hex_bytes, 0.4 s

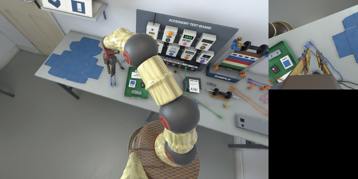R -186 790 522, -11 98 -15, -81 0 58, 22. Base. Camera 909, 0 90 43, 100 0 0

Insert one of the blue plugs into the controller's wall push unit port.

96B7849138EB80C31BD46800800800
